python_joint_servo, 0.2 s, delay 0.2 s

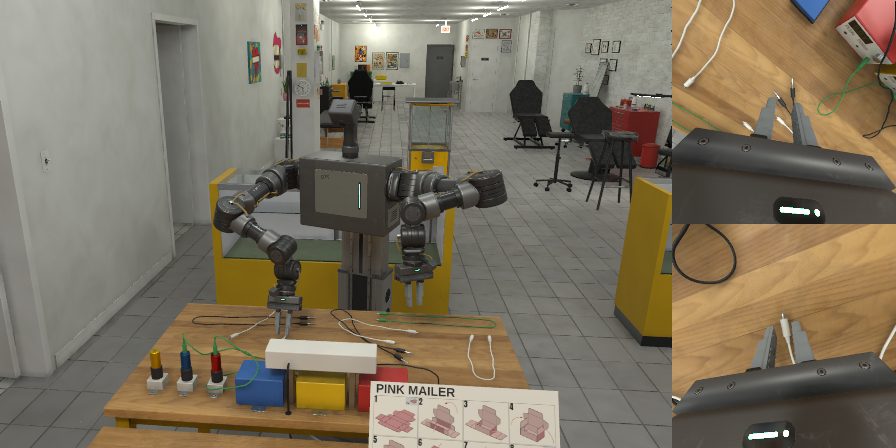R joints 81 7 -113 100 -61 -35 164, 505 -38 42, 37 10 -93, 26 -97 0, 23. L joints 113 56 -121 129 -77 -5 -155, 422 392 204, 10 10 -99, 71 -70 0, 23. Torso joints 841. Base. Camera 1944 862 943, -86 -42 -30, -44 90 0
right.servo_j([1.410, 0.126, -1.975, 1.741, -1.073, -0.606, 2.867])
right.gripper.move(0.023)
left.servo_j([1.975, 0.984, -2.112, 2.248, -1.341, -0.082, -2.711])
left.gripper.move(0.023)
torso.move(0.841)
base.move(0.000, 0.000, 0.000)

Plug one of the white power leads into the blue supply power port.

right.servo_j([1.330, 0.144, -1.970, 1.718, -1.024, -0.718, 2.799])
left.servo_j([1.974, 0.985, -2.113, 2.248, -1.340, -0.083, -2.713])
